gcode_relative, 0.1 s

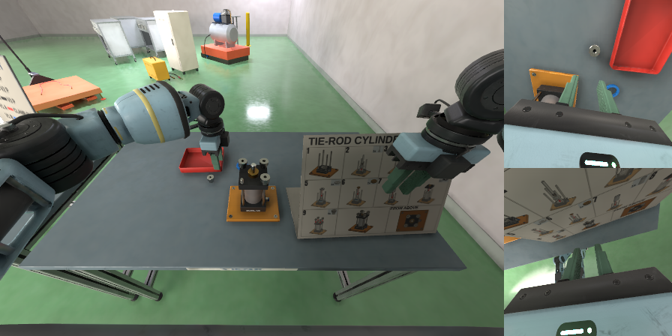R 417 -309 220, 0 1 -100, -7 -100 -1, 26. L 610 117 113, 0 0 -100, 100 -6 0, 36. Base. Head 0 45. Camera 191 0 503, 71 0 -71, 0 -100 0

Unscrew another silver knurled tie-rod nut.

T2 G91 G1 X-2.1 Y-11.9 Z12.0 A0.5 B-0.1 C-11.3 S35.7
